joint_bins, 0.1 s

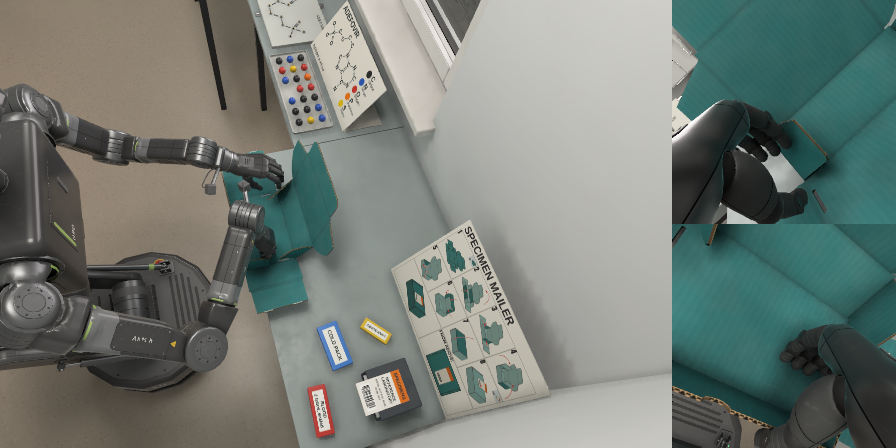R joints 53 20 -61 94 48 -100 65, 424 -52 39, -52 6 -85, 85 -8 -52, 73, tips 15 3 124, 22 90 125, 4 91 125, -12 91 122, -27 93 108. L joints 18 19 -26 110 7 -57 19, 523 113 58, 36 -10 -93, -89 25 -37, 44, tips 15 -17 124, 21 -76 125, 4 -76 125, -12 -77 122, -28 -79 109. Torso joints 276. Base. Camera 410 -531 1200, 21 37 -90, 95 -30 10

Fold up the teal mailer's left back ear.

128 128 128 128 128 128 128 155 128 128 128 128 128 128 128 128 128 128 128 128 128 128 128 129 123 126 120 123 133 129 116 128 128 128 128 128 128 128 128 128 128 128 128 128 128 128 128 128 128 128
